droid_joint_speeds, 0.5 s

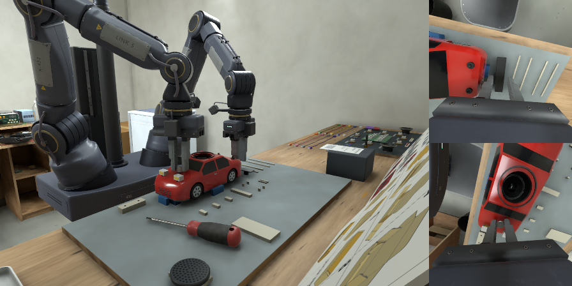R joints -27 25 2 104 -22 62 107, 405 -71 94, 1 -2 -100, 91 41 0, 17. L joints -22 23 -11 109 -19 54 30, 414 159 58, 1 0 -100, -10 99 0, 32. Torso joints 404. Base. Camera 882 -495 298, -64 74 -23, 76 65 -1

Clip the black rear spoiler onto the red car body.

[0.00, 0.00, 0.00, -0.01, 0.00, 0.01, 0.00, 0.71, 0.00, 0.01, 0.00, 0.00, 0.00, -0.01, 0.00, 0.71, 0.000, 0.000, 0.000, 0.000]
